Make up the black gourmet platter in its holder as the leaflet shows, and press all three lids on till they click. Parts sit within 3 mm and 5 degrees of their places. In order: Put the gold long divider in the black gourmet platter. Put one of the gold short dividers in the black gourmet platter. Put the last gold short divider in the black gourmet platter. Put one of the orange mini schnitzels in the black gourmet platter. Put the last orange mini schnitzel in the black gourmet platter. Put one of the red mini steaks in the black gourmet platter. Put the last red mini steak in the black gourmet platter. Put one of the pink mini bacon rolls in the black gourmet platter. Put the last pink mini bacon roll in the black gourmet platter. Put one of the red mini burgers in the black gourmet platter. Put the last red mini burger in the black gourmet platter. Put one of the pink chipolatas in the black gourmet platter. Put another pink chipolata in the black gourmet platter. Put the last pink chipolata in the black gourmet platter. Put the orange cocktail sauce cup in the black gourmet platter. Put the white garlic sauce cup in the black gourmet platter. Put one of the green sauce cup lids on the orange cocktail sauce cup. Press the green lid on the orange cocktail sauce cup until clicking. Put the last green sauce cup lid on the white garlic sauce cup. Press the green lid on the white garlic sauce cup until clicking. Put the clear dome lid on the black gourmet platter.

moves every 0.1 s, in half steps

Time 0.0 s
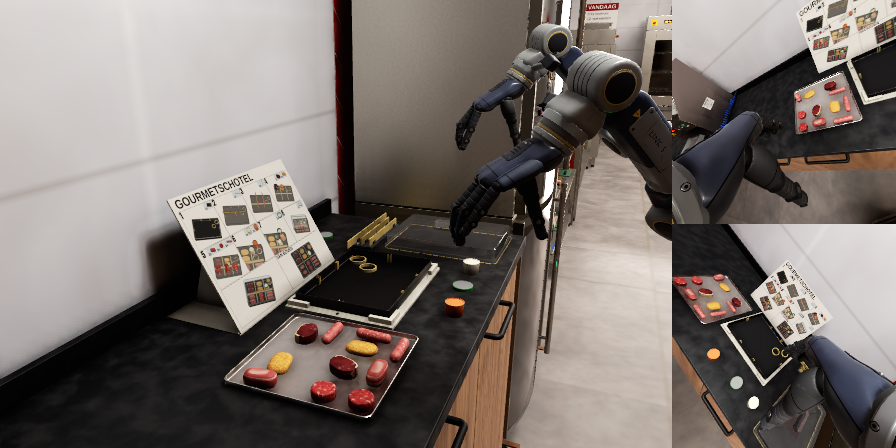C518 R582556544500600500400500505096t515488623i521606624m504606625r487607622l472604602e664554561 L556568433500600500600500496096t515512623i521394624m504394625r487393622l472396602e635567451

R502498498 L502498498
L507502487500504498500
L516508471499508494500
R504498496 L526514448499516490500e486486497
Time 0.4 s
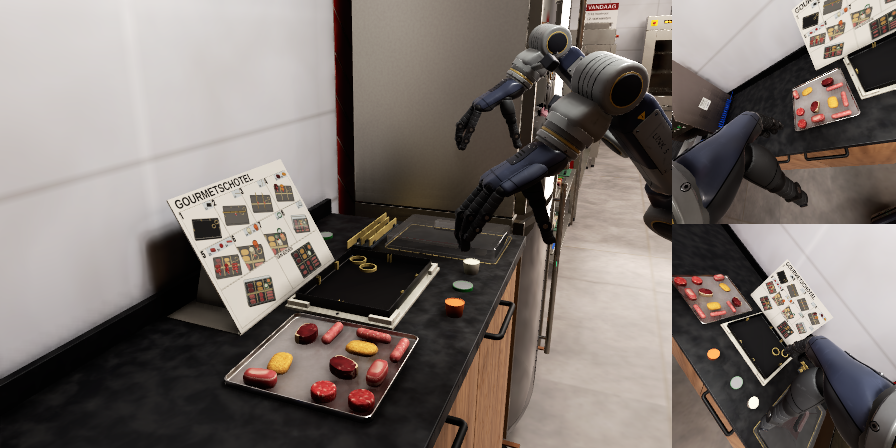C518 R582556544500600500400500505096t515488623i521606624m504606625r487607622l472604602e664554561 L558569429504600500600496491096t515512623i521394624m504394625r487393622l472396602e634567451

L534518425499524486500e492456505
L540522410499528484500e495428506
L544524408496528482500e488416497
L544526408492530481500e477420490
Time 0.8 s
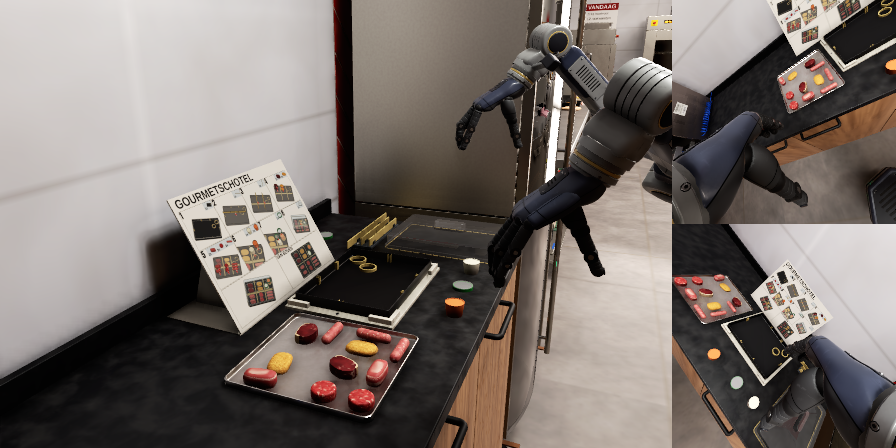C518 R582556544500600500400500505096t515488623i521606624m504606625r487607622l472604602e665554561 L567575410516599496594484471096t515512623i521394624m504394625r487393622l472396602e631553451

L544526408490532481500e456450478
L544526408490532483500e443472469
L542526408491530485500e441482465
L539524418493526485500e447490468
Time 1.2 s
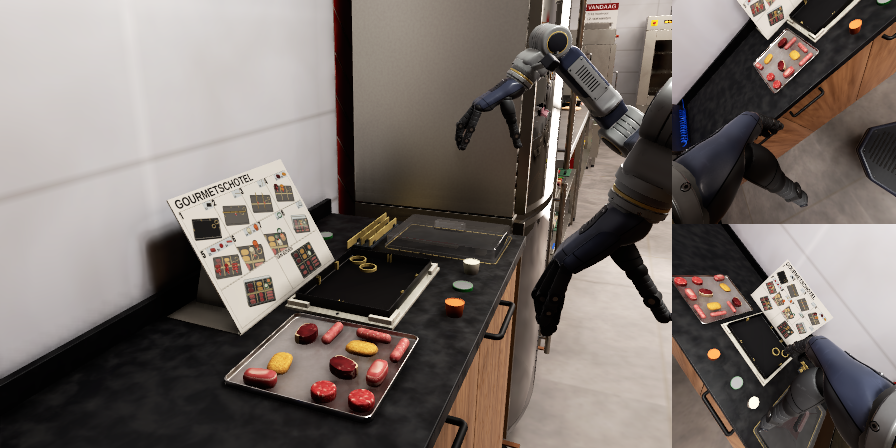C518 R582556544500600500400500505096t515488623i521606624m504606625r487607622l472604602e664554561 L577580390526595485582470452096t515512623i521394624m504394625r487393622l472396602e620544445

L536520431493522487500e460490473
L528514447493518491500e474490482
L519508466495512494500e483492485
L510504481498506498500
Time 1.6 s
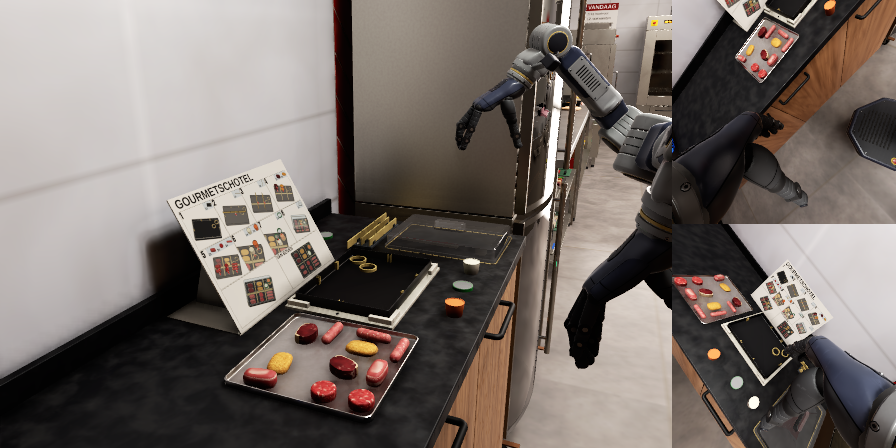C518 R582556544500600500400500505096t515488623i521606624m504606625r487607622l472604602e665554561 L582583380530593478574463444096t515512623i521394624m504394625r487393622l472396602e613542440

L505500492498502500500
hold
L502500498
hold
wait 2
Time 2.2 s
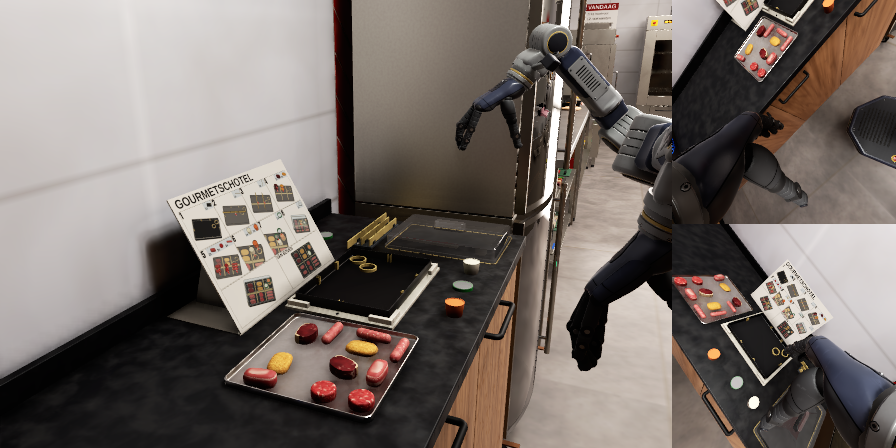C518 R582556544500600500400500505096t515488623i521606624m504606625r487607622l472604602e665554561 L582583379530593477574463444096t515512623i521394624m504394625r487393622l472396602e612542440

hold
hold
L504498496
hold
L504500496
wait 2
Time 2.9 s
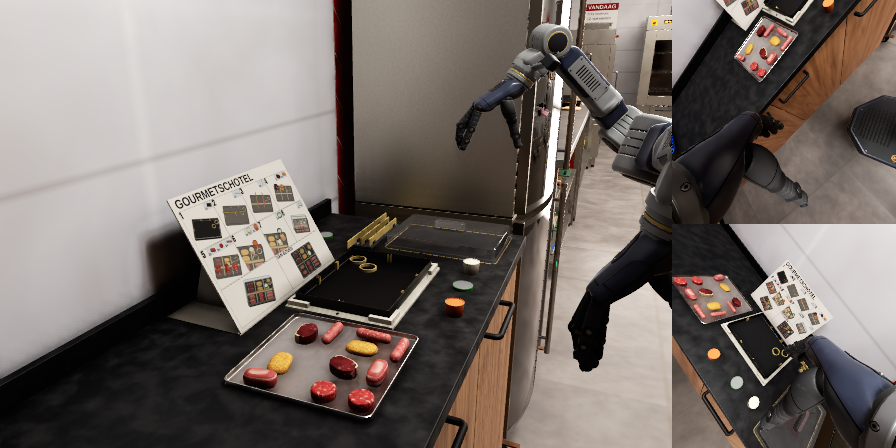C518 R582556544500600500400500505096t515488623i521606624m504606625r487607622l472604602e665554561 L582583379529593477574463444096t515512623i521394624m504394625r487393622l472396602e612542440

R502496498 L502498498
R502486498e498488500 L502488498e500488500
R502470498e498472500 L502472498e500472500
R504460498e500462500 L502460498e500460500
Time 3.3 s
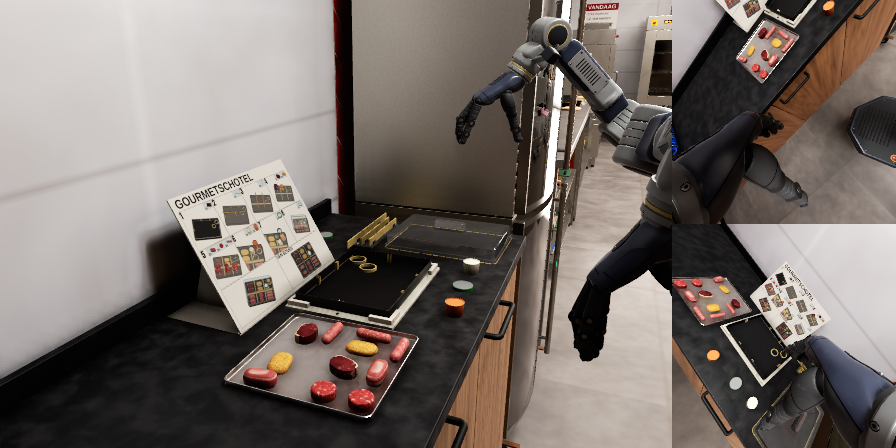C518 R582552544500600500400500505096t515488623i521606624m504606625r487607622l472604602e664551561 L582579379530593477574463444096t515512623i521394624m504394625r487393622l472396602e612538440

R504460496e500462500 L504460498e500460500
R504468496e498470500 L504470498e500472500
L502486498e500486498
R502496498
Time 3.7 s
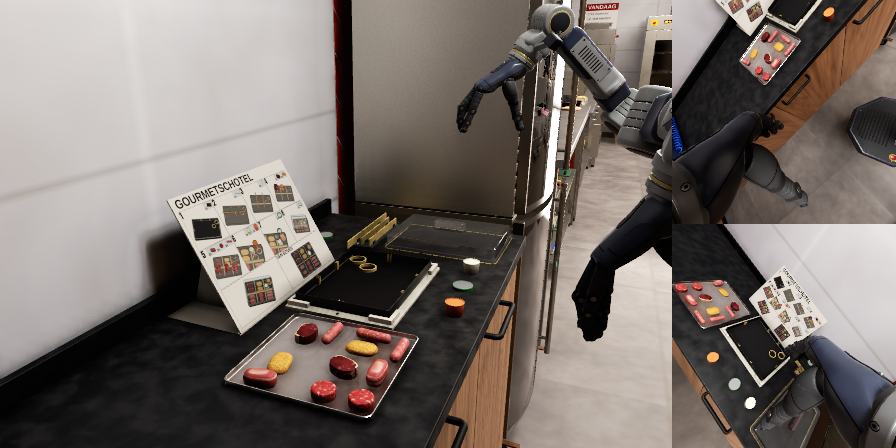C518 R582547544500600500400500505096t515488623i521606624m504606625r487607622l472604602e665545561 L582574379530593477574463444096t515512623i521394624m504394625r487393622l472396602e612532440

hold
hold
hold
hold
Le492520497
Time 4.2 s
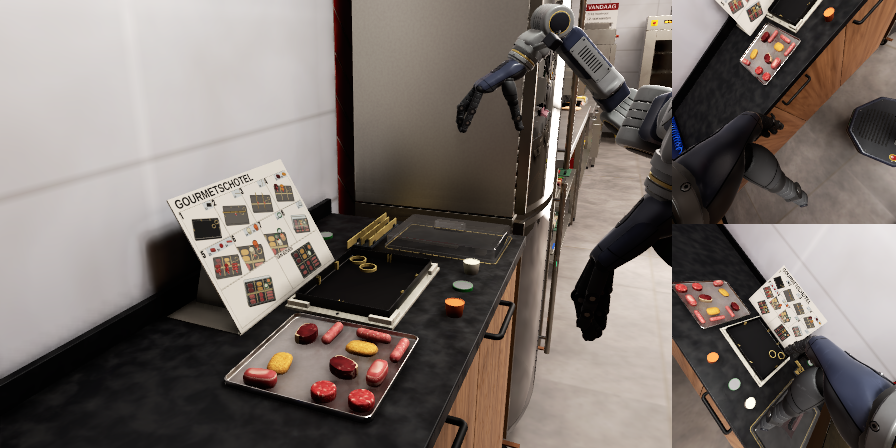C518 R582547544500600500400500505096t515488623i521606624m504606625r487607622l472604602e664545561 L582574379530593477574463444096t515512623i521394624m504394625r487393622l472396602e612532440

R502498498 Le486538495
Le483542491
hold
hold
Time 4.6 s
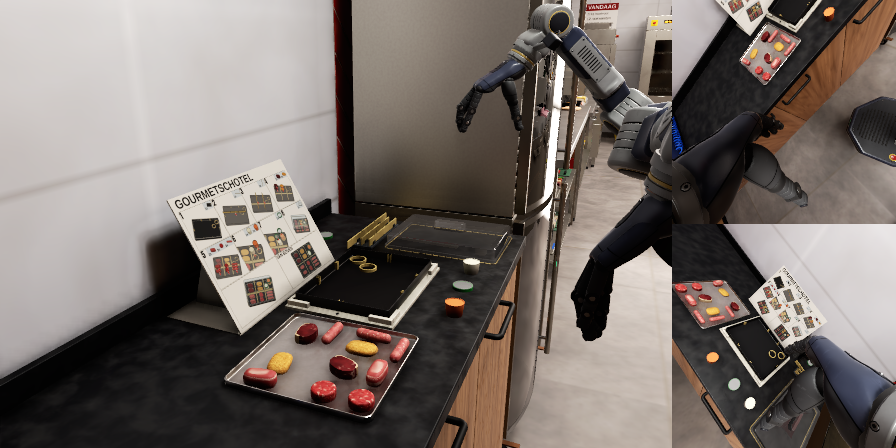C518 R582546544500600500400500505096t515488623i521606624m504606625r487607622l472604602e664545561 L582574379530593477574463444096t515512623i521394624m504394625r487393622l472396602e609539439

L504500498
hold
hold
hold
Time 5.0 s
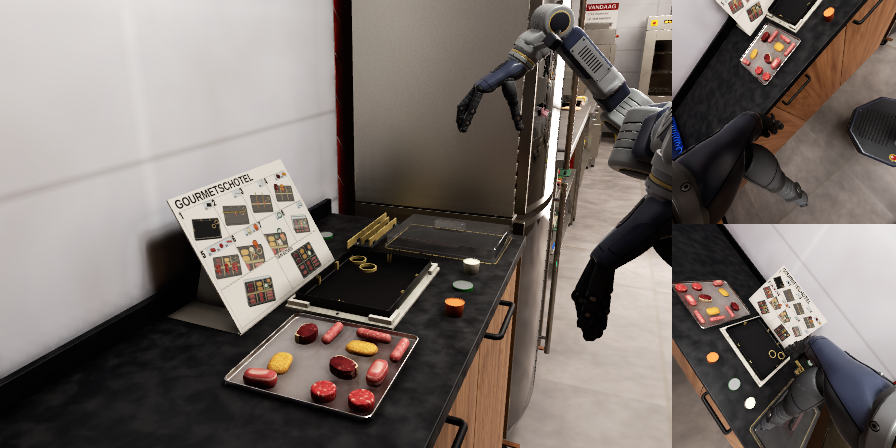C518 R582546544500600500400500505096t515488623i521606624m504606625r487607622l472604602e664545561 L582574379529593477574463444096t515512623i521394624m504394625r487393622l472396602e609539439

B503499501
B510496503
B521491506
B532486509
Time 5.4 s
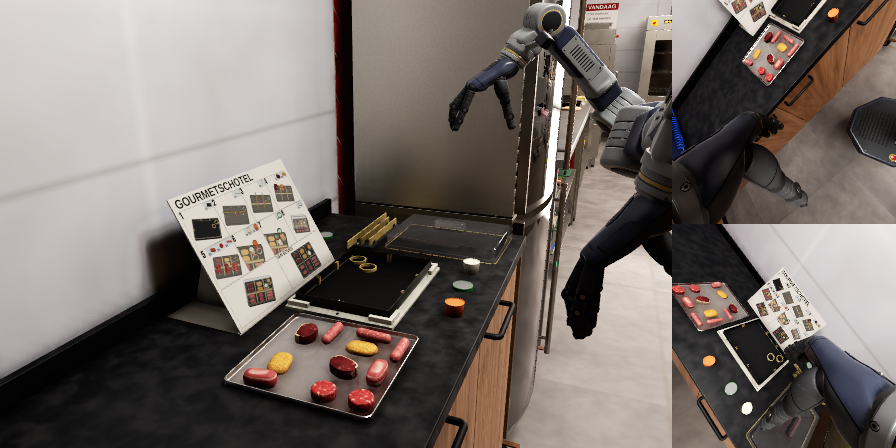C518 R576546545500600500400500503096t515488623i521606624m504606625r487607622l472604602e659545563 L578573380529593478575463445096t515512623i521394624m504394625r487393622l472396602e605539440

B541482512
B547480513
B550479514
B551479515
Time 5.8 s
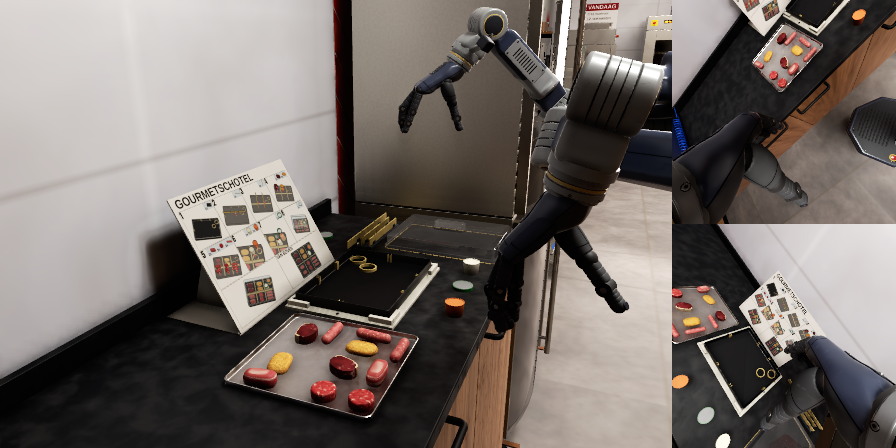C518 R548547551500600500400500499096t515488623i521606624m504606625r487607622l472604602e634545571 L557574387531593479577463448096t515512623i521394624m504394625r487393622l472396602e585539447

B550479515
B546481514
B539483512
B531487509
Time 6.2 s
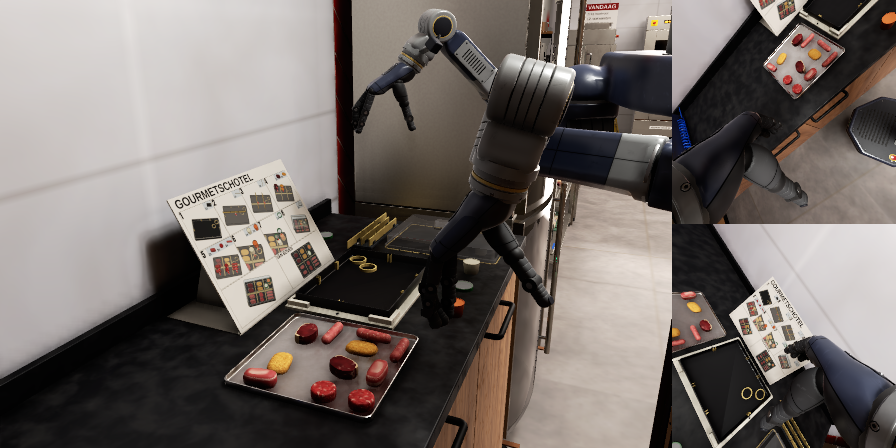C518 R524547554501600500400501495096t515488623i521606624m504606625r487607622l472604602e608545579 L540574390532593480579463451096t515512623i521394624m504394625r487393622l472396602e564539452

B521491506
B510496503
hold
hold
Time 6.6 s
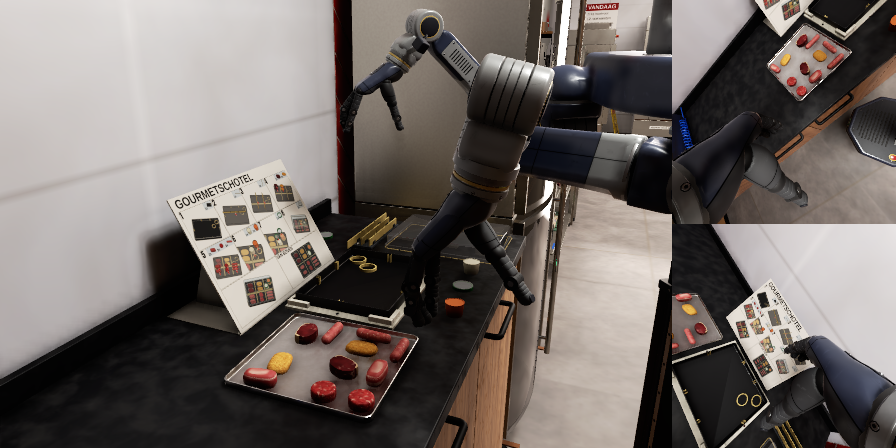C518 R520546555500600500400500494096t515488623i521606624m504606625r487607622l472604602e601545581 L538574391532593481579463452096t515512623i521394624m504394625r487393622l472396602e558539453

hold
hold
hold
hold
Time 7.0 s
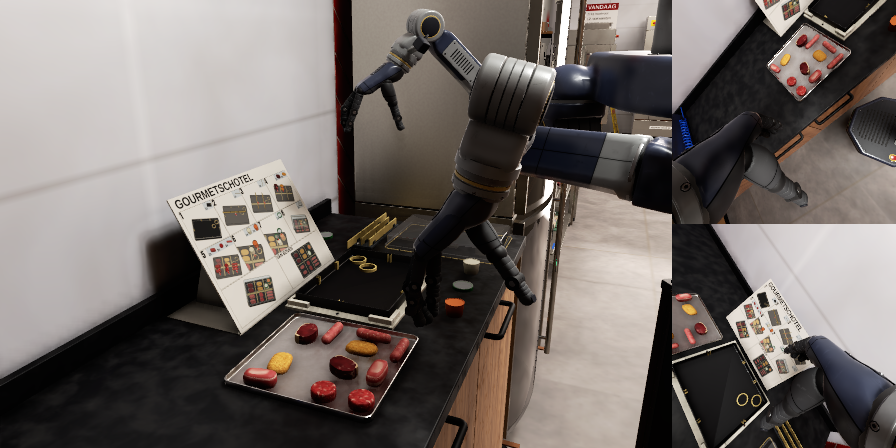C518 R520547555500600500400500494096t515488623i521606624m504606625r487607622l472604602e600545580 L537574391532593480579463452096t515512623i521394624m504394625r487393622l472396602e559539453

hold
hold
hold
hold
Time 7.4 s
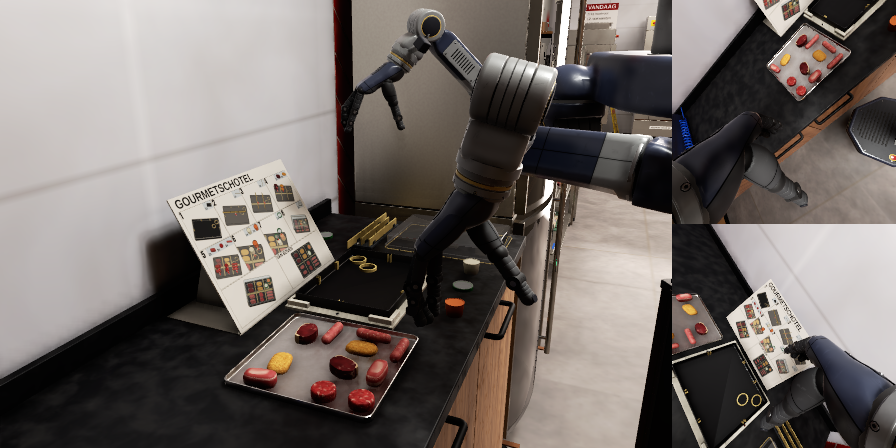C518 R520546555500600500400500494096t515488623i521606624m504606625r487607622l472604602e601545580 L538574391532593480579463452096t515512623i521394624m504394625r487393622l472396602e558539453

hold
Ri501500500r500487501l500497502
Ri502500500m501500500r500460494l502476507
Ri502500500m502500500r502440468l506444494
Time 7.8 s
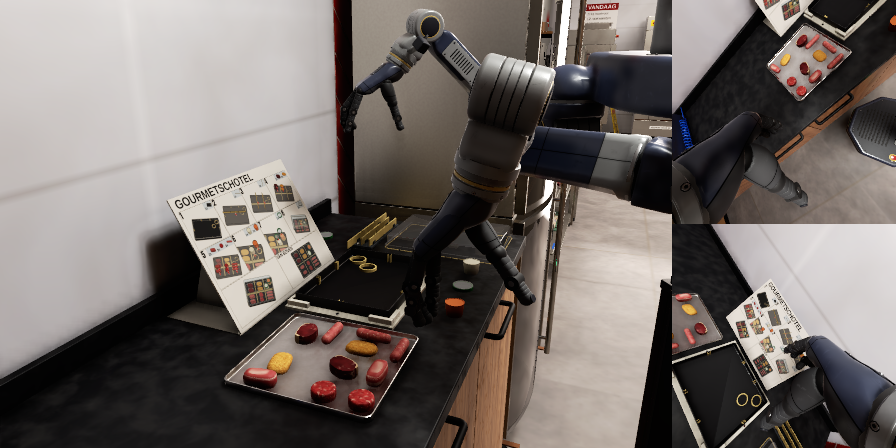C518 R520547555500600500400500494096t515488623i523605624m505606625r487576619l473587609e600545580 L537574391532593480579463452096t515512623i521394624m504394625r487393622l472396602e558539453

Rm502500500r503451451l507440465
Rr503477455l504464454
Rl501493468
Rr500500492l500501487
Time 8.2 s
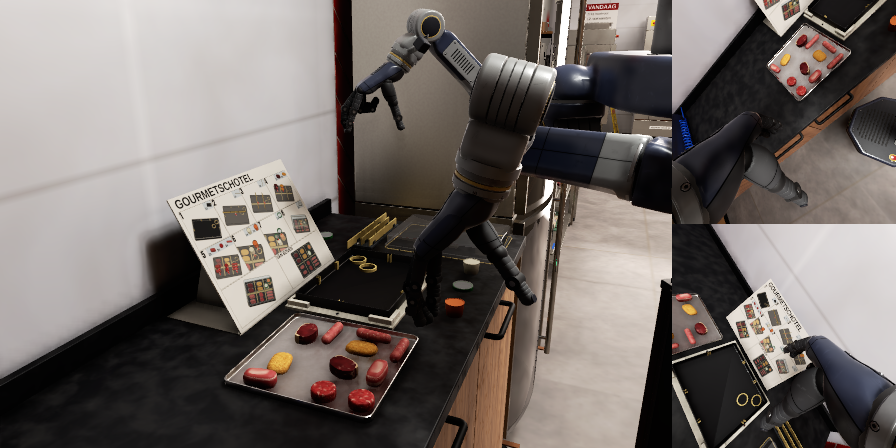C518 R520546555500600500400500494096t515488623i523606624m506606625r490540568l478539564e601545580 L537574391532593481579463452096t515512623i521394624m504394625r487393622l472396602e558539453

Rt500501501i500497501m500498500r500501497l501501495
R503506508500502500500t500510501i500487501m500490500
R504518520500504500500t500512501i500486501m500488500
R503536540500506500500t500515501i501489500m500488500
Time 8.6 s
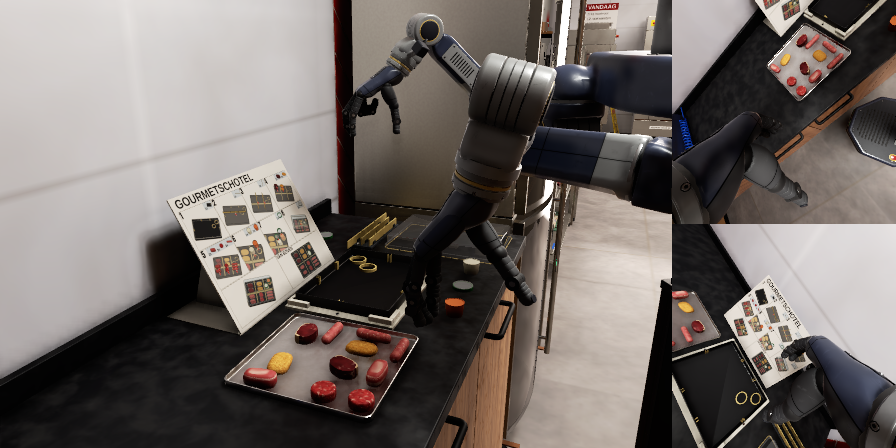C518 R520549557500600500400500496084t515497624i523593626m506597625r490540566l479539560e602547580 L537574391532593481579463452096t515512623i521394624m504394625r487393622l472396602e558539453

R503550558500510502500t500513500i501490500m500488500
R502558570500512502500t500513500i500489500m500488500e534540497
R502562574500514500500t500513500i500489500m500488500e532540495
R504562574502514500500t500512500i500489500m500488500e521544492
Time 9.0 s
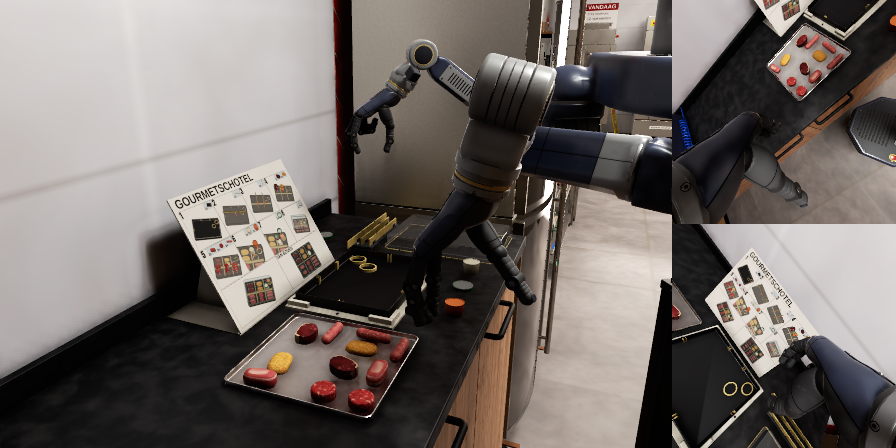C518 R520563574500600499400500506050t515515624i524579626m506581625r490540566l479539560e608556580 L537574391532593480579463452096t515512623i521394624m504394625r487393622l472396602e558539453

R502562574502514502500t500510500i500488500m500488500e519544490
R502564574500514502500t500509500i500487500m500488500e519536490
R504564574500512502500t500509500i500488500m500488500e515532491
R504562574502512502500t500510500i500493500m500495500e509530491
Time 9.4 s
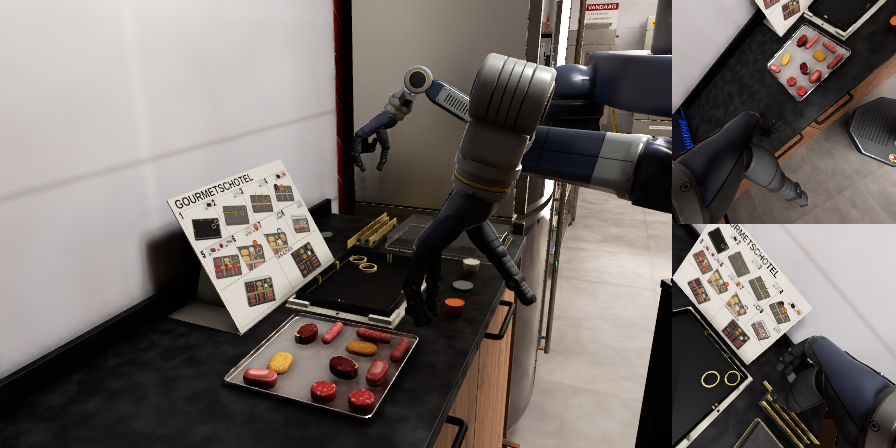C518 R520578592499600499401499516023t515527625i524563626m506565626r490540566l479539560e612565577 L537574391532593481579463452096t515512623i521394624m504394625r487393622l472396602e558539453

R502562574502514500500t500504500i500496500m500494500e503528492
R502562574502514500500t500504500e499524492
R502564574502514502500t500503499i499497499m500497499l500500499e497522492
R502562574502514502500t500501500i500499500m500499500
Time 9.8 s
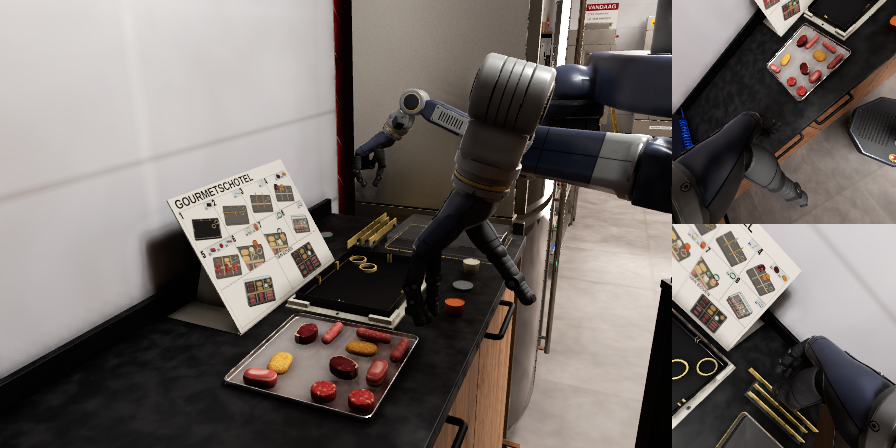C518 R521591607499600500403499525015t515531624i524561626m506561625r490540566l479539560e613570576 L537574391532593481579463452096t515512623i521394624m504394625r487393622l472396602e558539453

R502562572502514502500t500501500
R502562572500512502500i500501500
R502562574500514502500
R500560574502514502500
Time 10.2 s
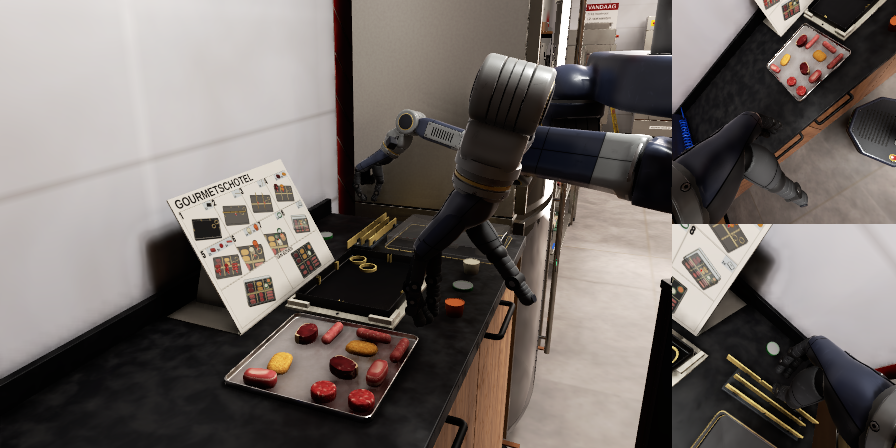C518 R521607626499600500407499536014t515532624i523561625m506561626r490540566l479539559e609574574 L537574391532593481579463452096t515512623i521394624m504394625r487393622l472396602e558539453

R502560572502512500500e468496501
R501552562502512500500
R501540552502510502500
R501528536502506502500
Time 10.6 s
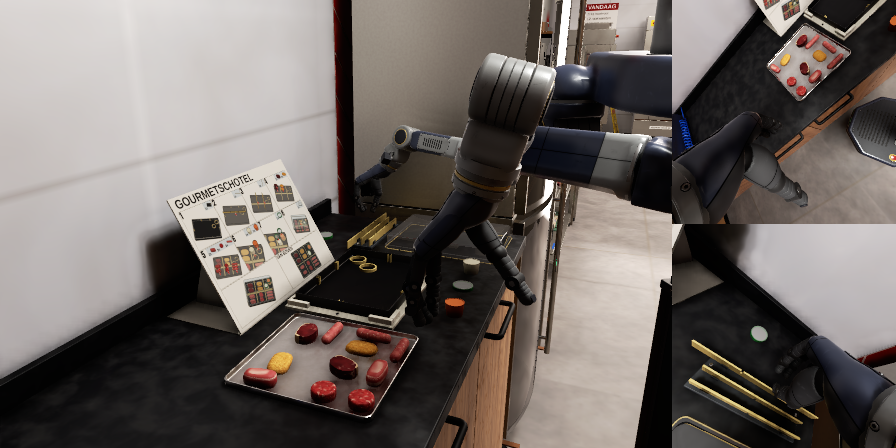C518 R521619639499600500410499543014t515532624i523561625m506561626r490540566l479539559e601573575 L537574391532593480579463452096t515512623i521394624m504394625r487393622l472396602e558539453

R502516522502504502500
R501506510502504502500
hold
hold
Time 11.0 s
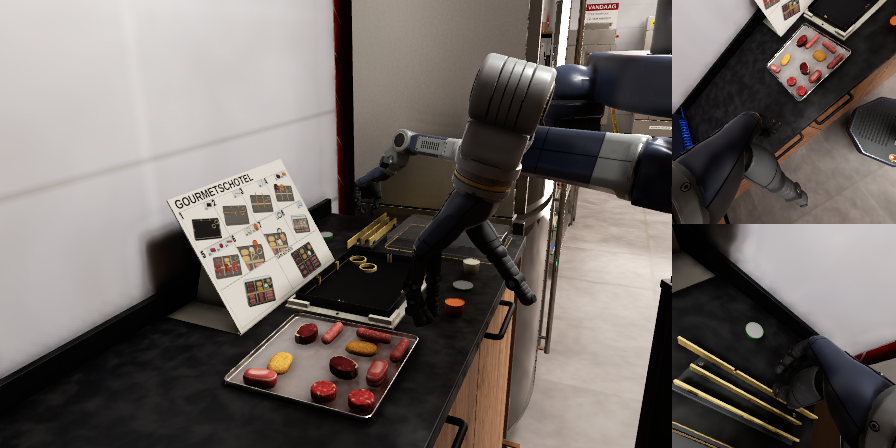C518 R521621642498600501411498545014t515532624i523561625m506561626r490540566l479539559e599573575 L537574391532593481579463452096t515512623i521394624m504394625r487393622l472396602e558539453

hold
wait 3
R504494498
hold
hold
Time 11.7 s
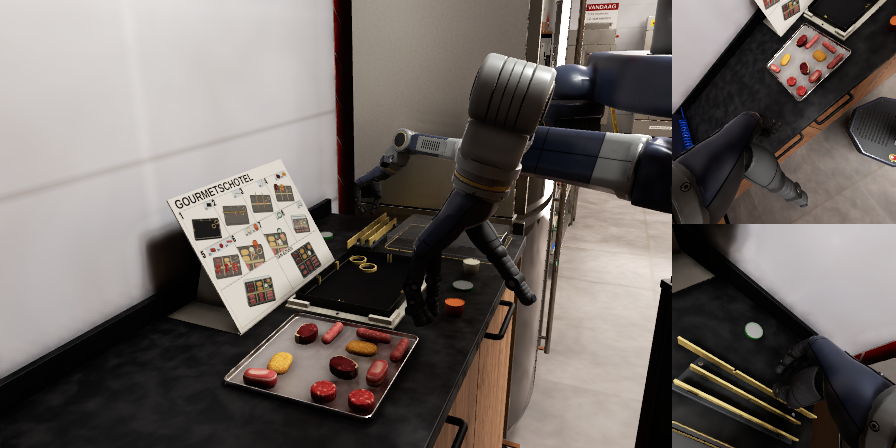C518 R521620642498600501411498545014t515532624i523561625m506561626r490540566l479539559e599573575 L537574391532593480579463452096t515512623i521394624m504394625r487393622l472396602e558539453

hold
R501508490
R501522484
R500530482
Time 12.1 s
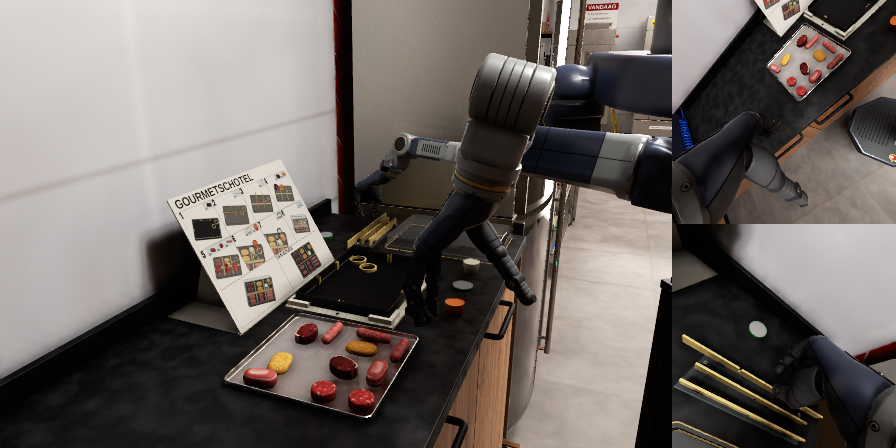C518 R521624640498600501411498545014t515532624i523561625m506561626r490540566l479539559e600575574 L537574391532593480579463452096t515512623i521394624m504394625r487393622l472396602e558539453

R498532480
R499528484
R501522492
R502516496
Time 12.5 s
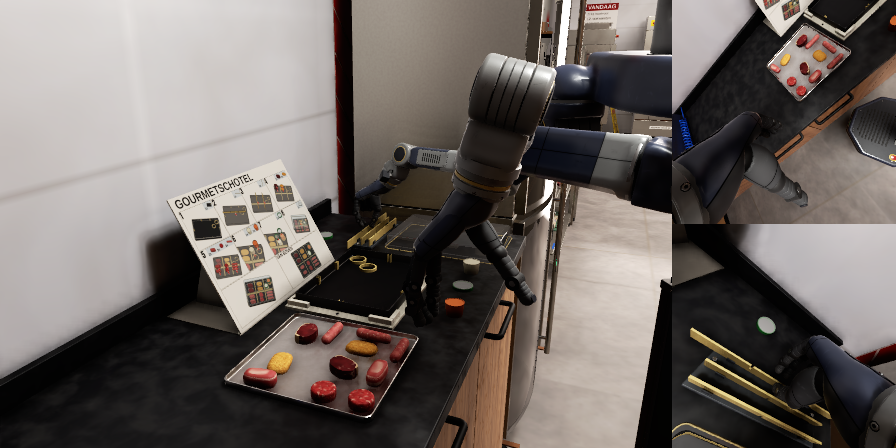C518 R520630638498600501411498545014t515532624i523561625m506561626r490540566l479539559e600578572 L537574391532593480579463452096t515512623i521394624m504394625r487393622l472396602e558539453

R502512496
R502506498
hold
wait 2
Rt500505500i500495500m500494500
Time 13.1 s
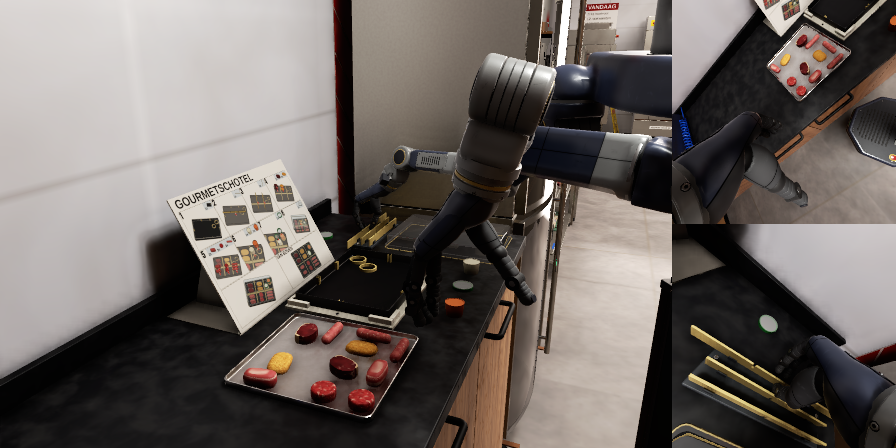C518 R520632638498600501411498545014t515532624i523561625m506561626r490540566l479539559e600579572 L537574391532593480579463452096t515512623i521394624m504394625r487393622l472396602e558539453

hold
Rt500505500i500495500m500494500
Rt500505500i500494500m500494500
Rt500505500i500495500
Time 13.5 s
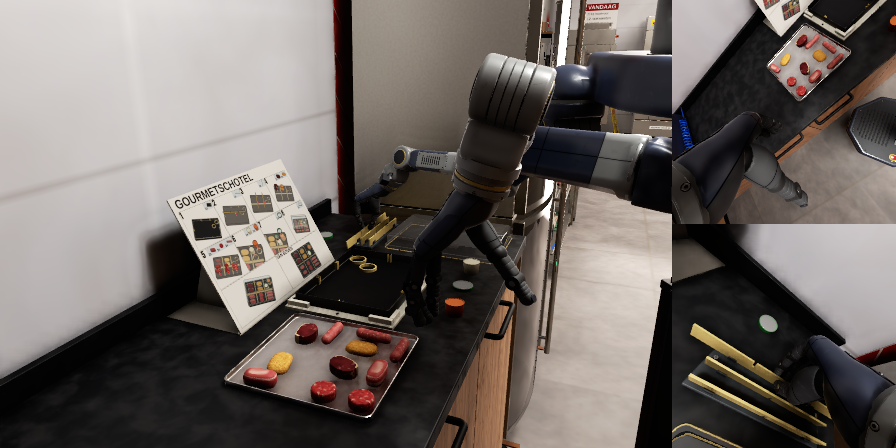C518 R520632638498600501411498545002t515537625i524555626m506554626r490540566l479539559e600579572 L537574391532593480579463452096t515512623i521394624m504394625r487393622l472396602e558539453

Rt500504498i500498499m500498498
Rt501511495i499497497m500496496r500500497l500500498
Rt502518492i498494496m499493495
Ri498493497m499492496r500500497l501500497
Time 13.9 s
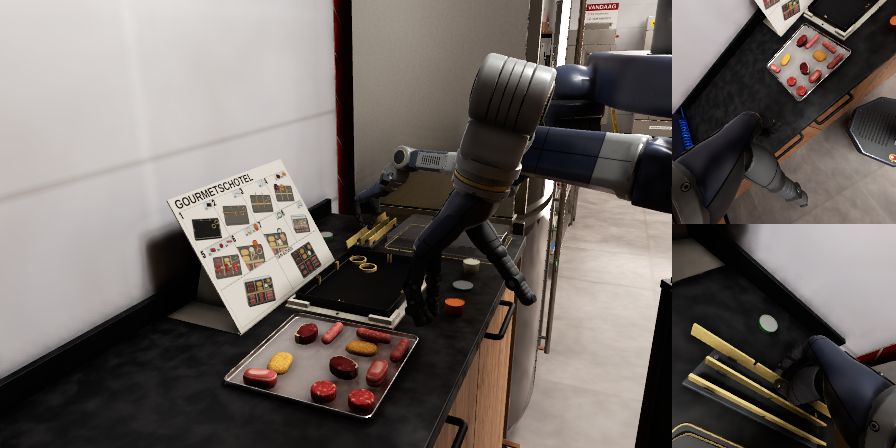C518 R520632638498600501411498545000t515539624i524553625m506553625r490540565l479539558e600579572 L537574391532593480579463452096t515512623i521394624m504394625r487393622l472396602e558539453

Rr500500497
R502498498500500500500l501501498
Rr500500497l500500498
Rl500500498
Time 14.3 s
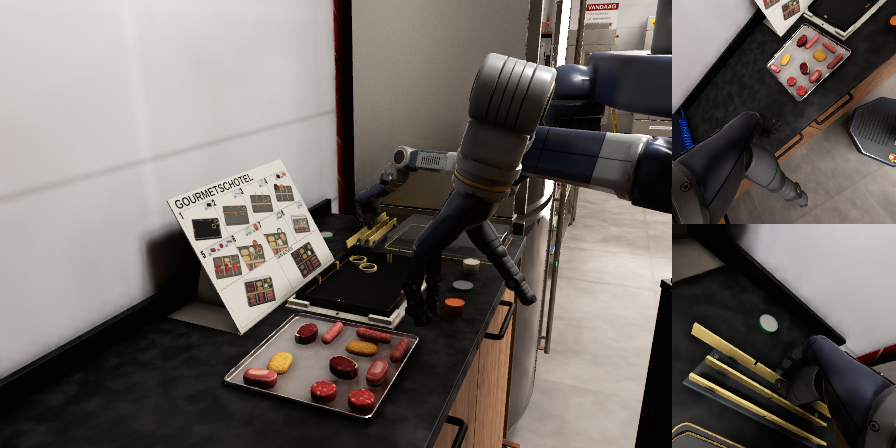C518 R520632638498600501411498545000t515540623i523553625m506553625r491540560l479540555e599579572 L537574391532593480579463452096t515512623i521394624m504394625r487393622l472396602e558539453

Rl501498499
hold
hold
Rr499501499
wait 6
R502484498
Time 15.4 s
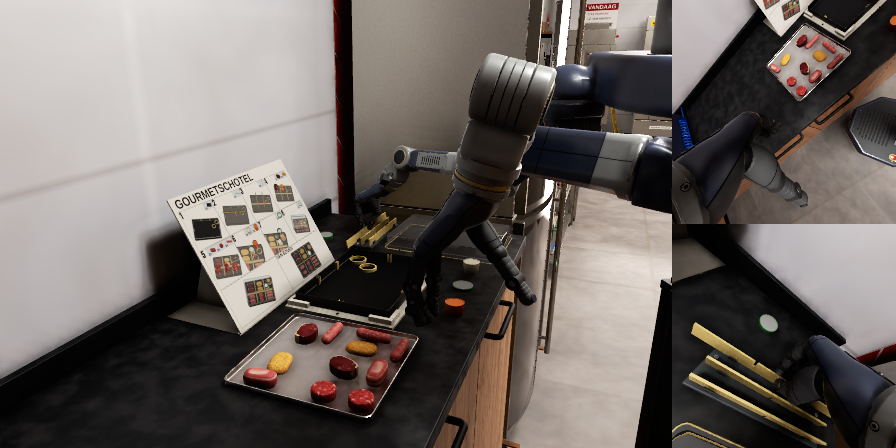C518 R520631637498600501411498545000t515540623i523553625m506553625r490541559l480538554e599579572 L537574391532593480579463452096t515512623i521394624m504394625r487393622l472396602e558539453

R502470498
R502452496e509480511
R503438488
R503432466
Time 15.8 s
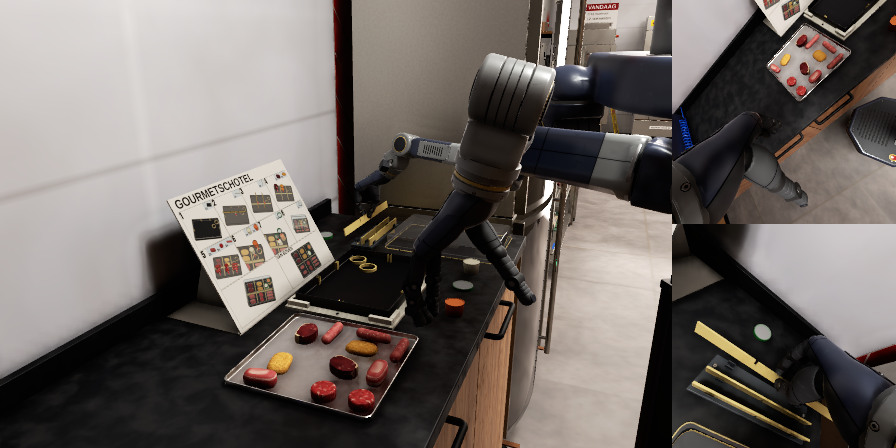C518 R520620636498600501411498545000t515540623i523553625m506553625r490541559l480538554e602576574 L537574391532593480579463452096t515512623i521394624m504394625r487393622l472396602e558539453

R499438440500500502500
R497462416
R495486400500500502500e539526485
R495496394e534528481
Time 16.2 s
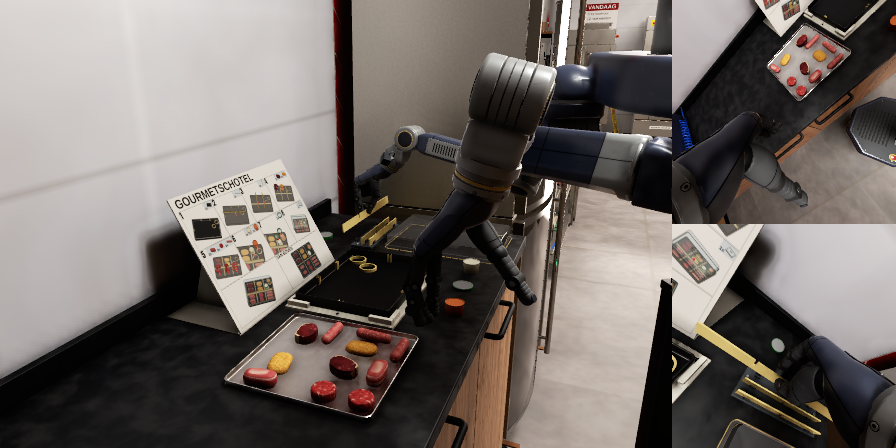C518 R519614617497600502411496545000t515540623i523553625m506553625r490541559l480538554e611580572 L537574391532593480579463452096t515512623i521394624m504394625r487393622l472396602e558539453

R497498394500498502500e526532480
R497500392e518532478
R497500392e512528479
R495498392500500502500e504526482
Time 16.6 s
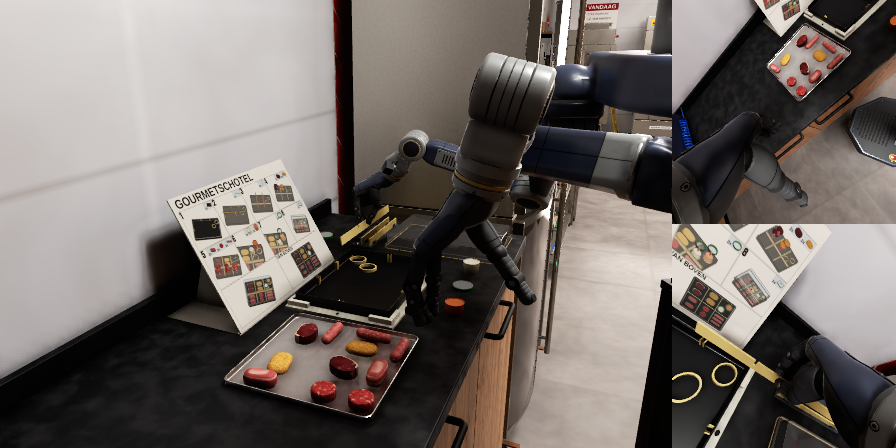C518 R517614593496600502411495544000t515540623i523553625m506553625r490541559l480538554e616587566 L537574391532593480579463452096t515512623i521394624m504394625r487393622l472396602e558539453

R495498392e500526482
R495498392e492526483
R495498392500500500500e486524483
R497500394500500502500e483522483
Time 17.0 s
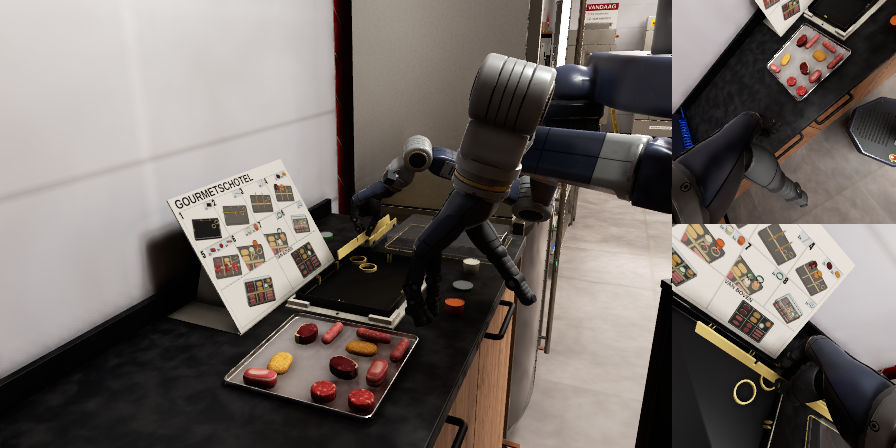C518 R516614569494600503411493545000t515540623i523553625m506553625r490541559l480538554e615593562 L537574391532593480579463452096t515512623i521394624m504394625r487393622l472396602e558539453

R497500394e479522484
R495502398e473520484
R496510408500498502500e472520482
R498528430e488524477
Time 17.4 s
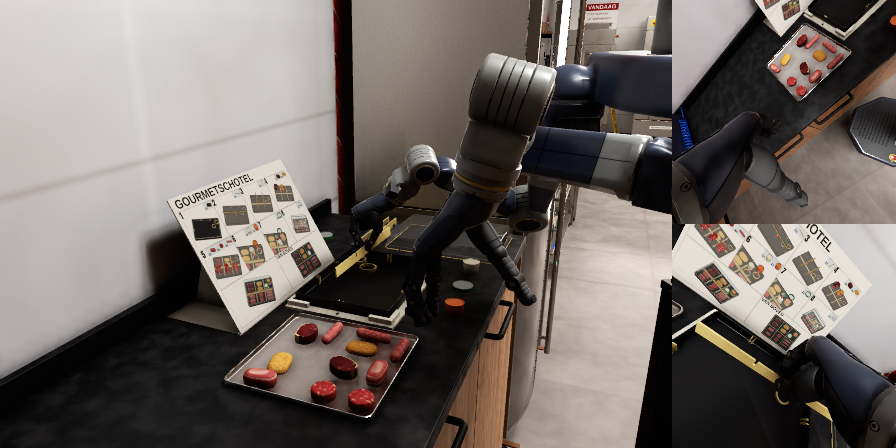C518 R514615550493600503411492544000t515540623i523553625m506553625r490541559l480538554e611598558 L537574391532593480579463452096t515512623i521394624m504394625r487393622l472396602e558539453

R500542454e500524474
R502538476
R503528492
R502514496
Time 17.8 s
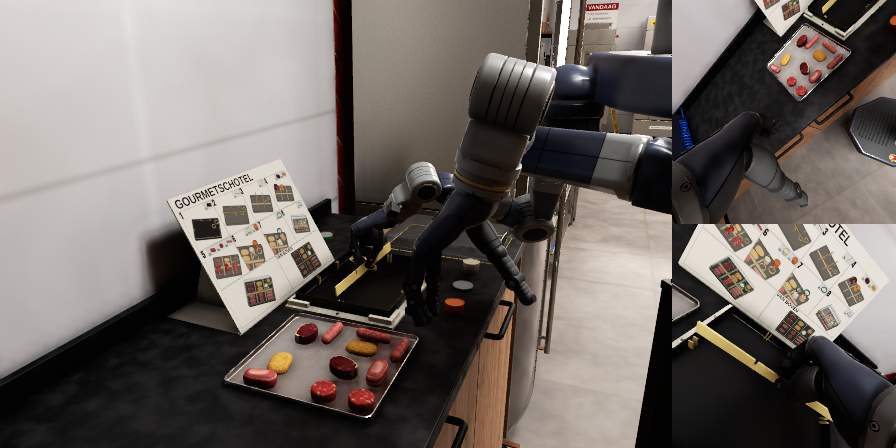C518 R514623544493600503411492544000t515540623i523553625m506553625r490541559l480538554e612602553 L537574391532593480579463452096t515512623i521394624m504394625r487393622l472396602e559539453

hold
hold
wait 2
R504498500502500502500
R504500502
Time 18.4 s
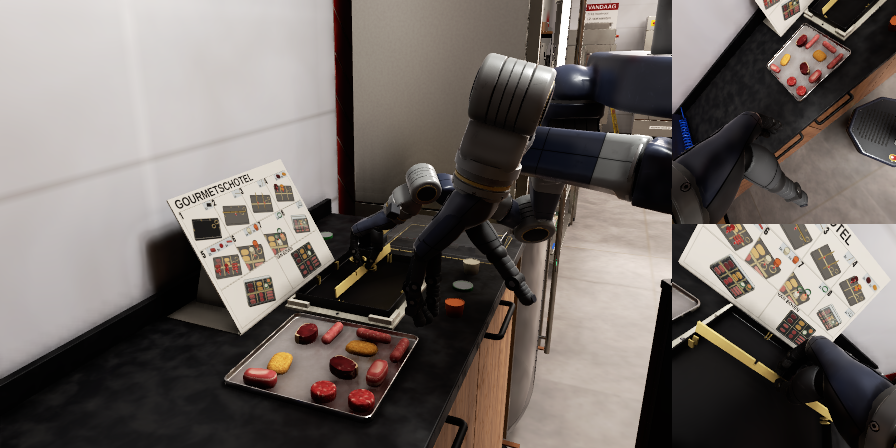C518 R514624544492600504411491544000t515540623i523553625m506553625r490541559l480538554e612602553 L537574391532593480579463452096t515512623i521394624m504394625r487393622l472396602e559539453

hold
hold
hold
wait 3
R504498498502500502500
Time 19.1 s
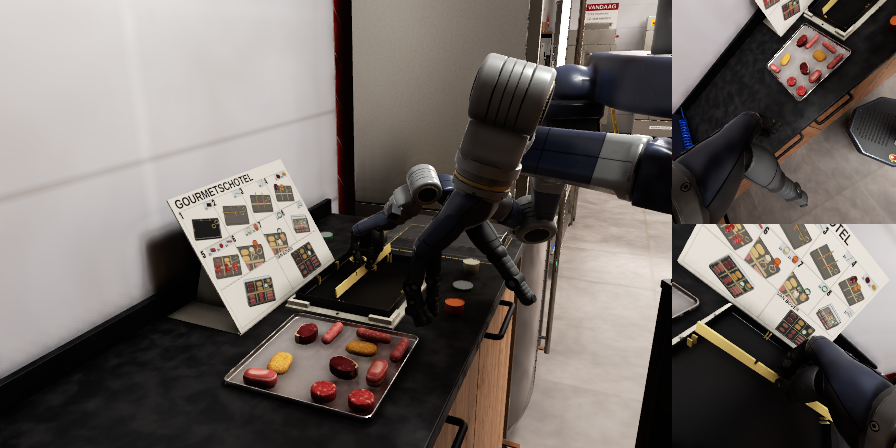C518 R514624544492600504411491544000t515540623i523553625m506553625r490541559l480538554e613602553 L537574391532593480579463452096t515512623i521394624m504394625r487393622l472396602e559539453

R506498497505498506500
R510500499507496509500
R510500499507496511500
R508498497505496510500
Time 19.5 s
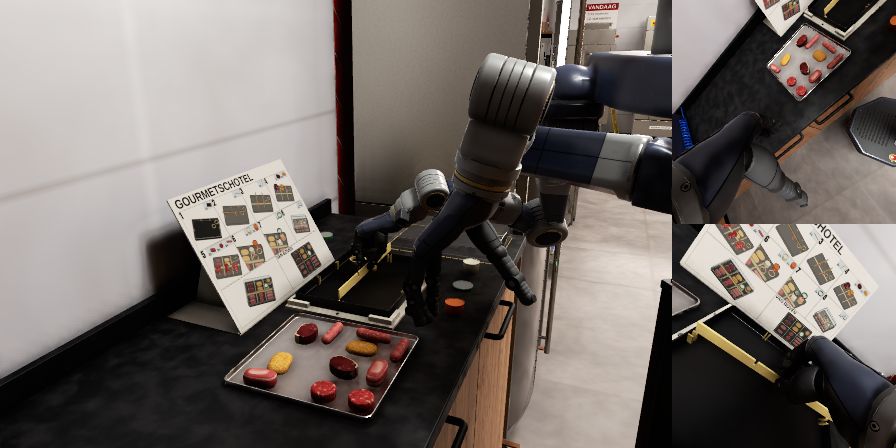C518 R515624545485599508410483541000t515540623i523553625m506553625r490541559l480538554e618604550 L537574391532593480579463452096t515512623i521394624m504394625r487393622l472396602e558539453

R506498495505498506500
R504502498
R502506498
R502506498
